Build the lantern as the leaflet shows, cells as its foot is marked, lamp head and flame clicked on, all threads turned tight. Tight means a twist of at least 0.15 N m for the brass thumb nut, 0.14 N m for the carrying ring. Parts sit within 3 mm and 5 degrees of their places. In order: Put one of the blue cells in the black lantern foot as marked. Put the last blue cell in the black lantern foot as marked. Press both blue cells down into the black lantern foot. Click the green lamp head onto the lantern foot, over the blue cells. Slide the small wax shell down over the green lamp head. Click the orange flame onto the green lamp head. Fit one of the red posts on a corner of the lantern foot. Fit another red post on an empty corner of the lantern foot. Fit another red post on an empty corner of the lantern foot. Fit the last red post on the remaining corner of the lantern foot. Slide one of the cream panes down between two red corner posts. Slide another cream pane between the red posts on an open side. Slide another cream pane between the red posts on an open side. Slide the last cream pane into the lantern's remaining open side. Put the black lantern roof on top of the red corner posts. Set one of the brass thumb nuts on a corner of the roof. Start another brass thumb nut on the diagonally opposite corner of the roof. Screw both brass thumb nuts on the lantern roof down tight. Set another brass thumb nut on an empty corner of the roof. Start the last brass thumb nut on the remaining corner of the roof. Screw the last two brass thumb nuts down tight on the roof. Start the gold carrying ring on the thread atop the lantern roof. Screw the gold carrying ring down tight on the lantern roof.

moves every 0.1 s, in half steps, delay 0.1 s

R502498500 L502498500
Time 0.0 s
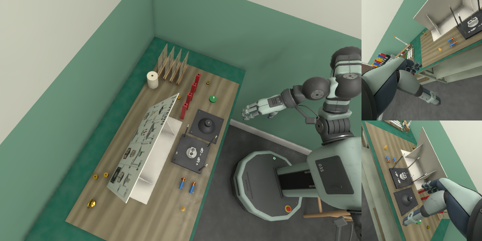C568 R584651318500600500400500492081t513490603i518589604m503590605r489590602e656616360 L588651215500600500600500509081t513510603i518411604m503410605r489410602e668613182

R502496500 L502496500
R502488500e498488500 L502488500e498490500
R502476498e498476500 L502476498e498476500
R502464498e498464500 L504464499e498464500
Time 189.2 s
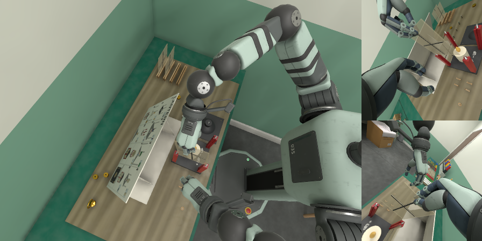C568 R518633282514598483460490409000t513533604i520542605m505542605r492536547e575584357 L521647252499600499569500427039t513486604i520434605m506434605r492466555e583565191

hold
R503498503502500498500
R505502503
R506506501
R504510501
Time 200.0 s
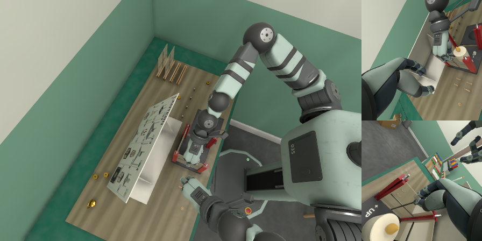C568 R523679281493600493464491407000t513532604i520543606m505543605r492537546e567599359 L521647252499600499569500427039t513486604i520434605m506434605r492466555e583565191

R504488501
R504472501t500500499i500501500m500501500
R502450502500502500500t500498499i500503499m500503499
R504436511500504500500t500494499i500509499m500508499r500499503
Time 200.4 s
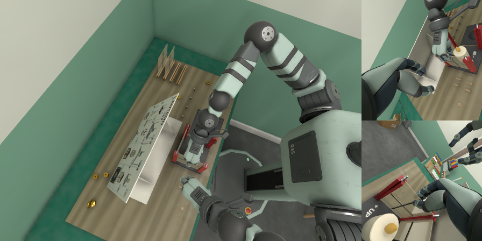C568 R524675281493600494464492407002t513530604i520544606m505544606r492537546e569596360 L521647252500600499569500427039t513486604i520434605m506434605r492466555e583565191

R505440542500516500500t500491500i499511499m500511499r500499504
R507456577500528498500t500490501i500512500m500512500r500499504
R509478607498536498500t500492501i500509501m500509501r500499505e559496575
R512494621498542498500t500496501r500499504e566510580
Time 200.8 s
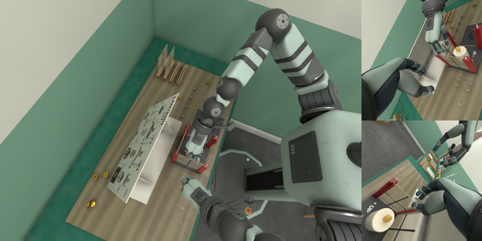C568 R525664292493600495451492413023t513521604i520556605m505556605r492535550e579591370 L521647252499600499569500427039t513486604i520434605m506434605r492466555e583565191

R511504625500544498500t500499500m500502500r500499504e569514575
R511504623500544498500e573516568
R512504621500544498500e572522561
R512504621501544496500
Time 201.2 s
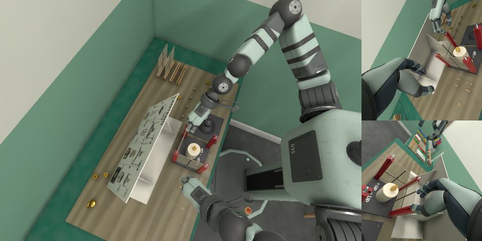C568 R527665318493600495427492433028t513519604i520560606m505559605r492534555e595594385 L521647252499600499569500427039t513486604i520434605m506434605r492466555e583565191

R507504623501544496500
R499504623500544498500
R486504620500542498500
R474502617501540496500
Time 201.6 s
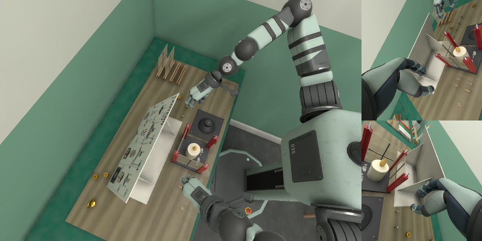C568 R527666343494600497409493459028t513519604i520560606m505559605r492534555e608600393 L521647252499600499569500427039t513486604i520434605m506434605r492466555e583565191

R462502616501538496500
R454502613502538498500e492508500
R452502612502538498500e482504496
R452502612500538498500e475502492
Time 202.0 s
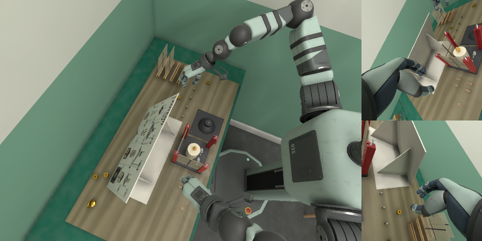C568 R519667368496600498401496486028t513519604i520560606m505559605r492534555e608602394 L521647252499600499569500427039t513486604i520434605m506434605r492466555e583565191

R452502612500536498500
R453502610500536498500
R453500610502538498500
R453502610502538498500
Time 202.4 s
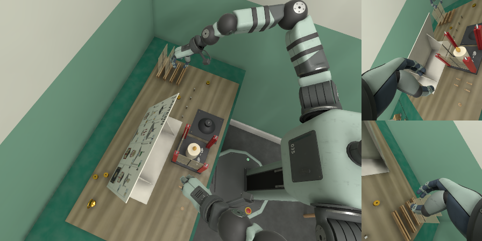C568 R509668392498600499401498513028t513519604i520560606m505559605r492534555e600601391 L521647252499600499569500427039t513486604i520434605m506434605r492466555e583565191

R457502601502534500500
R462504586500528500500
R477518558500520500500
R489530530502512500500
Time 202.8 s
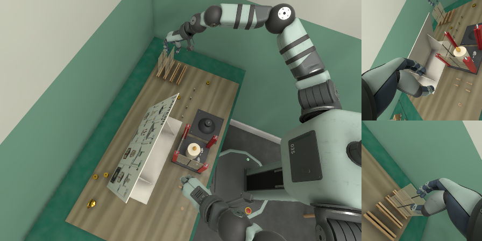C568 R500670412499600499406499535028t513519604i520560606m505559605r492534555e588604385 L521647252499600499569500427039t513486604i520434605m506434605r492466555e583565191

R499528512
R502516500
R503506497
hold
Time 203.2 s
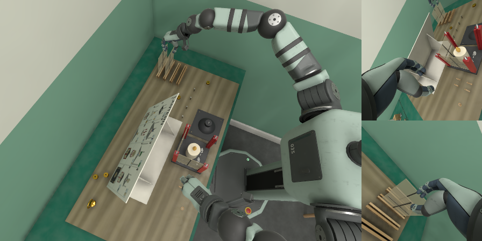C568 R499675415499600500407499538028t513519604i520560606m505559605r492534555e587607385 L521647252499600499569500427039t513486604i520434605m506434605r492466555e583565191

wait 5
R503496497
hold
R503496497
hold
hold
R502510498t500502500i500497499m500499500
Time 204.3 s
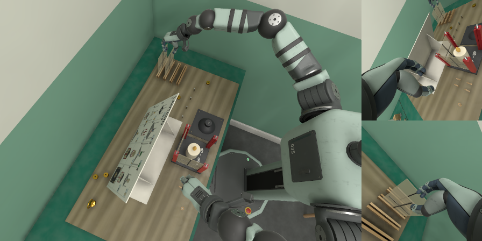C568 R499675414499600500407499538028t513519604i520560606m505559605r492534555e587607385 L521647252499600499569500427039t513486604i520434605m506434605r492466555e583565191

R505522497t500505500i500494499m500495500
R504530499i500494500
R502528498t500504500m500495500
R502522498t499504500i500496500m500495500
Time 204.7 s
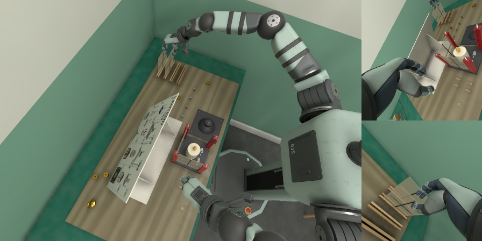C568 R500680415499600500408499538019t513523604i520554605m505555605r492534555e586609386 L521647252499600499569500427039t513486604i520434605m506434605r492466555e583565191

R503514497i500495500m500495500
R503506497t500504500i500495500m500495500
Rt500504500i500495500m500495500
Rt500504500i500495500m500495500
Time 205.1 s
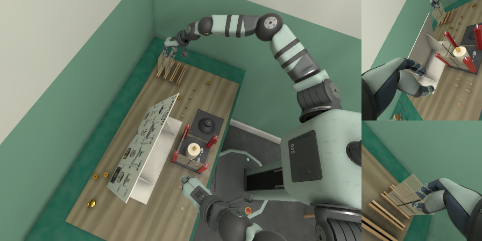C568 R500683415499600500407499538010t513527604i520549605m505549605r492534555e586610386 L521647252499600499569500427039t513486604i520434605m506434605r492466555e583565191

R502498498t500504500i500495500m500495500
Rt500504500i500494500m500495500
Rt500504500m500496500
Rt501508497i498495498m500496498
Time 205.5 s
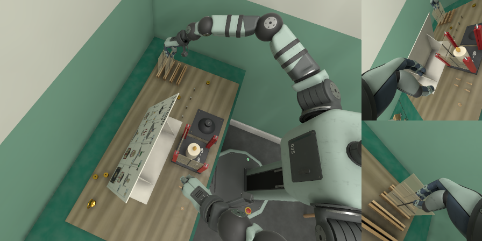C568 R500683415499600500407499538001t513531605i521544606m505544606r492534555e586610386 L521647252499600499569500427039t513486604i520434605m506434605r492466555e583565191

Rt503526487i496488494m499489493r500500498
Rt507540473i494480488m498482486
Rt508542468i493478486m498479484r500500498
Ri493477486r500500498
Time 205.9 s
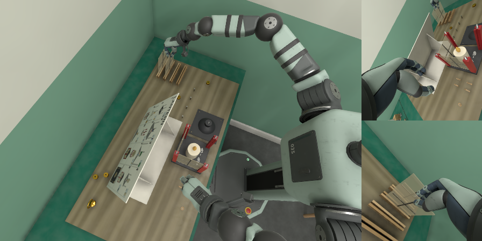C568 R500683415499600500407499538000t512533604i520542605m504543604r492534553e586610386 L521647252499600499569500427039t513486604i520434605m506434605r492466555e583565191

Rr500500498
R503494497m498479485r500500498
R503484497r500500498
R503470497
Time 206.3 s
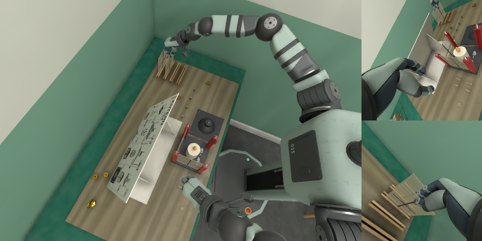C568 R500683415498600500407499538000t513534603i520543605m505543604r492534551e586610386 L521647252499600499569500427039t513486604i520434605m506434605r492466555e583565191

R505448495500496500500t507540469r500500498
R509434488500488500500
R521436470500472502500r500501498e536474514
R533450454499456504500e552484526
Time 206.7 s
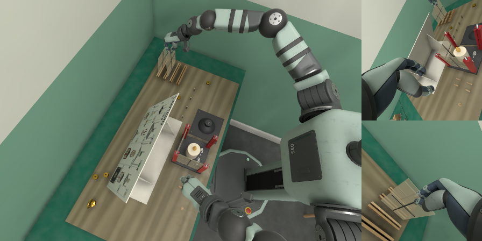C568 R500672413498600500405498532000t513534603i520543605m505543605r492534549e591604387 L521647252499600499569500427039t513486604i520434605m506434605r492466555e583565191

R538460447499444506500
R539464443501440506500
R540464441501440506500t507539470i493476485r500501499
R540464441499438506500
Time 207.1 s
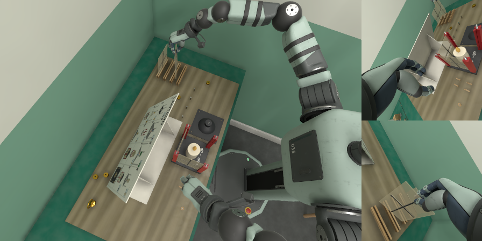C568 R508664402494600499400494493000t513535603i520543605m505543605r492535548e603602392 L521647252499600499569500427039t513486604i520434605m506434605r492466555e583565191

R540464441499438506500
R540464441501440506500
R540464441501440506500
R540464441499440506500
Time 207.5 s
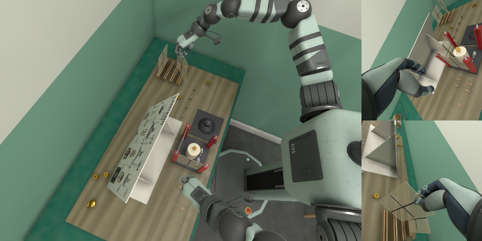C568 R516657390490599495414489451000t513534603i520543605m505543605r492536547e608600394 L521647252499600499569500427039t513486604i520434605m506434605r492466555e583565191

R540466441499440506500
R540464441499438506500
R539464435501438506500
R537464426501440506500
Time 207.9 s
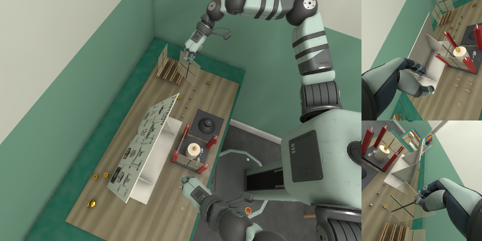C568 R523650378489599490444485419000t513535603i520543605m505543605r492536547e609595392 L521647252499600499569500427039t513486604i520434605m506434605r492466555e583565191

R536466412501440506500e484476482
R533464397499440506500
R533464389499440504500
R532464386501440504500
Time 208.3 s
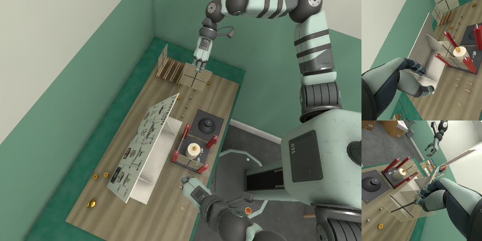C568 R530643359489598485484484403000t513535603i520543605m505543605r492536547e605589387 L521647252499600499569500427039t513486604i520434605m506434605r492466555e583565191

R532466386501440506500t507539471m498478484
R532466386499440506500
R533466389499440506500
R533464389499438506500
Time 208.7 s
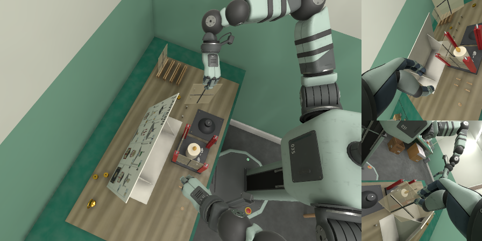C568 R536636335492598482528485405000t513534603i520543605m505543605r492536547e599582379 L521647252499600499569500427039t513486604i520434605m506434605r492466555e583565191

R532466386501438506500
R532466386501440506500
R532466386499440506500
R530468392499442506500
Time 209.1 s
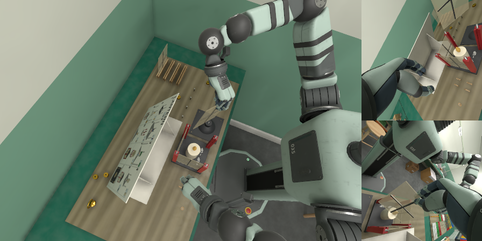C568 R543629312496598480567488427000t513534603i520543605m505543605r492536547e589576366 L521647252499600499569500427039t513486604i520434605m506434605r492466555e583565191

R526482410499446506500
R521502433499452506500
R512526464499464504500
R505540489500476502500
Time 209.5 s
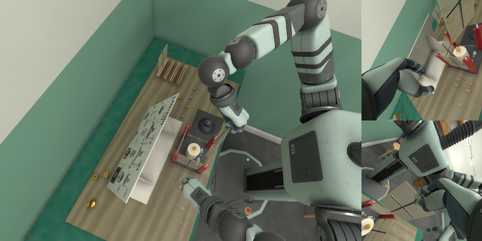C568 R547627294500598479590491457000t513534603i520543605m505543605r492536547e582573353 L521647252499600499569500427039t513486604i520434605m506434605r492466555e583565191

R502536500498488502500
R502520502t506539472
R503508503
hold
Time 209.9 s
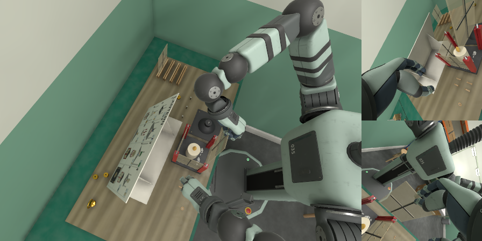C568 R547633294501598479593491464000t513534603i520543605m505543605r492536547e581574351 L521647252499600499569500427039t513486604i520434605m506434605r492466555e583565191

hold
hold
hold
hold
hold
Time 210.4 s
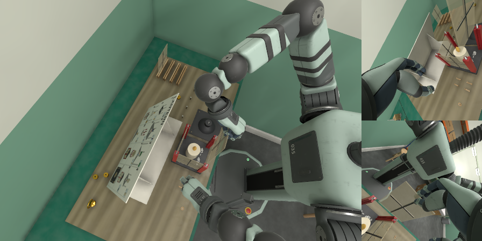C568 R547634294501598479593491463000t513534603i520543605m505543605r492536547e581574352 L521647252499600499569500427039t513486604i520434605m506434605r492466555e583565191

R501500504502498500500
hold
R502500502500500500500
hold
R504500501
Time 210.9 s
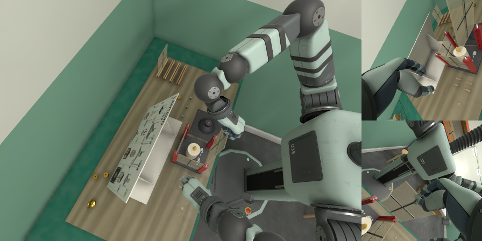C568 R547634294501598479593491464000t513534603i520543605m505543605r492536547e581574351 L521647252499600499569500427039t513486604i520434605m506434605r492466555e583565191

R504498501
R502498502497498495500
R501498504494496490500
R501504504494496490500
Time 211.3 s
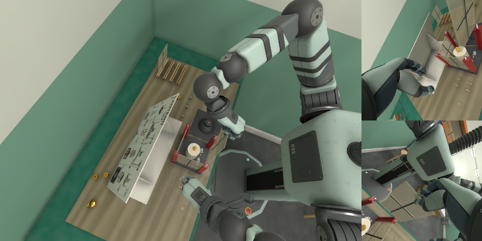C568 R547634295505597477593487465000t513534603i520543605m505543605r492536547e579575352 L521647252499600499569500427039t513486604i520434605m506434605r492466555e583565191

R502508502
R502510500
R504510499
R504510499
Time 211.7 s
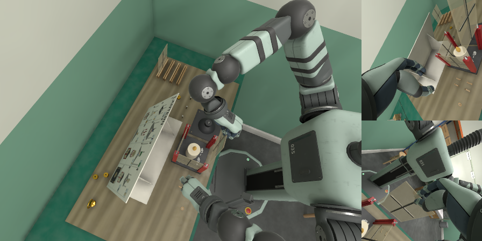C568 R547636295507597476593485466000t513534603i520543605m505543605r492536547e578577352 L521647252499600499569500427039t513486604i520434605m506434605r492466555e583565191

R502512500
R502512500
R502510500
R502510500
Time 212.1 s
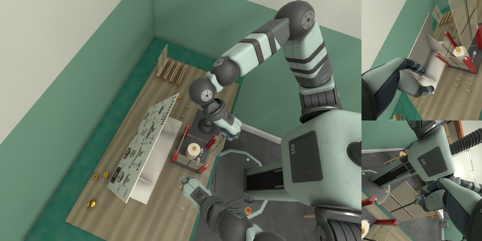C568 R547638295507597476593485466000t513534603i520543605m505543605r492536547e578577352 L521647252499600499569500427039t513486604i520434605m506434605r492466555e583565191

R504510501t506538473m498478483
R504510501
R503508503
R503504507
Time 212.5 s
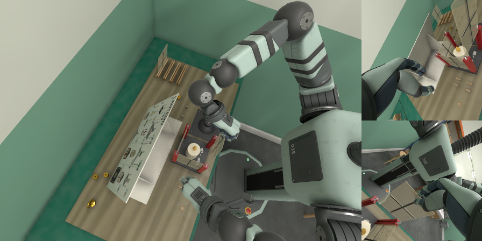C568 R547641295507597476593485466000t513534603i520543605m505543605r492536547e577578352 L521647252499600499569500427039t513486604i520434605m506434605r492466555e583565191

R502500509
R498498508
R495498505
R491500504500500498500
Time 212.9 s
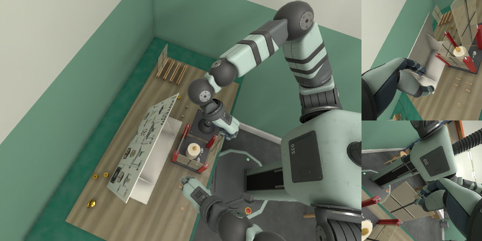C568 R546641296507597476593485466000t513534603i520543605m505543605r492536547e577578352 L521647252499600499569500427039t513486604i520434605m506434605r492466555e583565191

R494502499505500497500
R499502494509500496500
R502504490509500496500
R500504490509500498500
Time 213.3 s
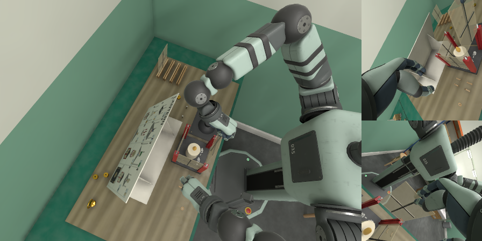C568 R545642295510598480593484466000t513534603i520543605m505543605r492536547e575578349 L521647252499600499569500427039t513486604i520434605m506434605r492466555e583565191

R500502492506500499500
hold
hold
R503498503500500500500
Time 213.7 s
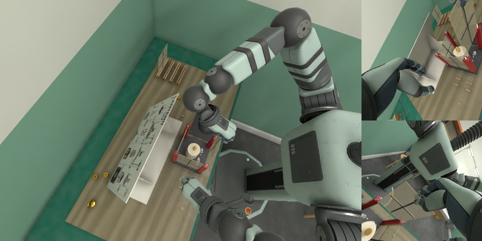C568 R545642294510598483592484465000t513534603i520543605m505543605r492536547e574578346 L521647252499600499569500427039t513486604i520434605m506434605r492466555e583565191

hold
hold
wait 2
R504500501500498500500
R504500499502498500500
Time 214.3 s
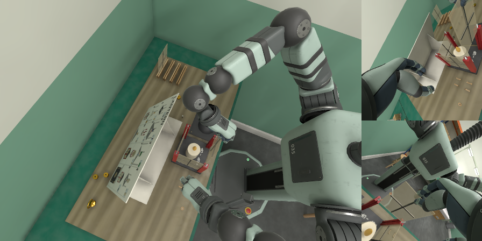C568 R545642294511598483593484466000t513534603i520543605m505543605r492536547e574578346 L521647252499600499569500427039t513486604i520434605m506434605r492466555e583565191

R503500497504498501500
R501502494504500499500
R501504494504500499500
R501504496504500499500
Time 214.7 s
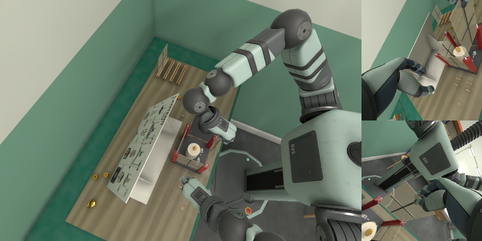C568 R545643293511598486593485466000t513534603i520543605m505543605r492536547e574578344 L521647252499600499569500427039t513486604i520434605m506434605r492466555e583565191

R501506496504500499500t505538474
R501508496504500499500
R501510496504500499500
R499508494504500499500
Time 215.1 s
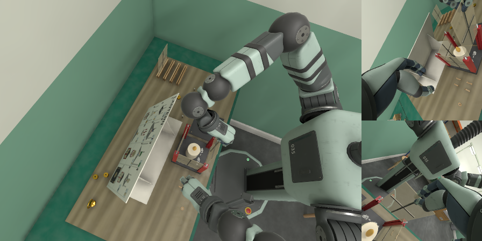C568 R545644292512599490593485465000t512534603i520543605m505543605r492536547e573578342 L521647252499600499569500427039t513486604i520434605m506434605r492466555e583565191

R499508494504500499500
R499508494507500497500
R501506496
hold
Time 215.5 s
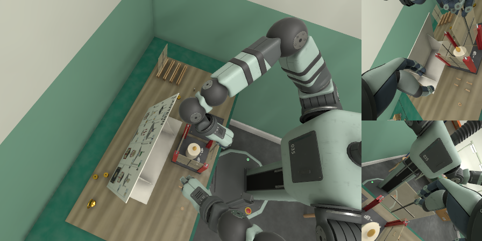C568 R544646291514599493592485465000t512534603i520543605m505543605r492536547e571579339 L521647252499600499569500427039t513486604i520434605m506434605r492466555e583565191

hold
hold
R502512498
R501528494502500500500
R503546495
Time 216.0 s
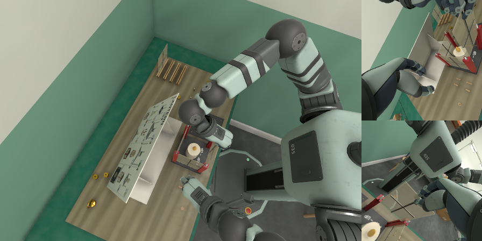C568 R544649291514599494592485465000t512534603i520543605m505543605r492536547e570580338 L521647252499600499569500427039t513486604i520434605m506434605r492466555e583565191

R502558498502500498500
R502566500
R502570500
R503570503
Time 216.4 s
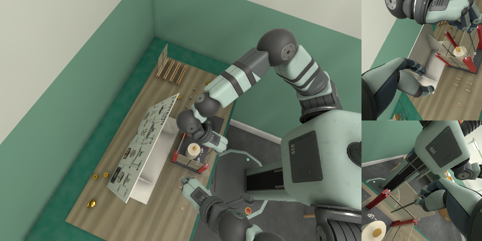C568 R544663290515599495592485464000t512534603i520543605m505543605r492536547e566586335 L521647252499600499569500427039t513486604i520434605m506434605r492466555e583565191

R504568501
R502560500
R502550500
R502534500
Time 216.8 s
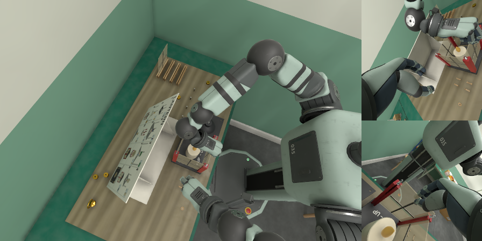C568 R544676290515599495592485464000t512534603i520543605m505543605r492536547e562592332 L521647252499600499569500427039t513486604i520434605m506434605r492466555e583565191

R503520503
R503508503
hold
R502500500
